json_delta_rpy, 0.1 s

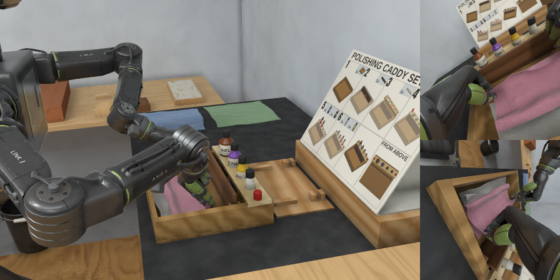R 492 -228 48, 49 1 -87, -36 92 -19, 0, tips 10 41 124, 20 46 124, 6 45 63, -10 43 56, -22 42 51. L 470 -19 52, 29 -13 -95, -96 -3 -29, 0, tips 15 -37 126, 16 -52 126, 6 -45 63, -10 -43 56, -22 -42 51. Base. Camera 332 -1124 591, 18 91 -39, 98 -21 -5

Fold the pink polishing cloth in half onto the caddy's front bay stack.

{"right": {"position": {"x": 1.5, "y": -0.4, "z": -2.4}, "grip": 0.01}, "left": {"position": {"x": 0.8, "y": 0.2, "z": -1.9}}}
